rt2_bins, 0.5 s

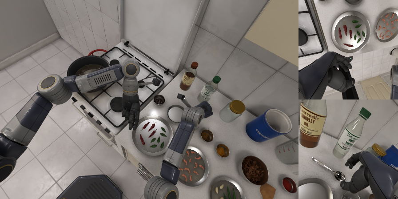R 815 -172 46, 21 6 -98, 94 -28 18, 45, tips 15 17 125, 24 77 126, 7 77 126, -10 40 66, -21 39 60. L 485 -3 175, -80 -54 -26, -28 -4 96, 27, tips 15 -25 124, 24 -68 125, 6 -67 125, -10 -40 66, -21 -39 59. Camera 322 -173 815, 42 27 -87, 65 -76 8

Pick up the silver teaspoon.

0 132 137 113 128 127 111 135 128 128 128 128 128 128 128 128 128 128 128 128 128 128 128 128 128 128 128 128 128 183 128 128 128 128 128 128 128 128 128 128 128 128 128 128 128
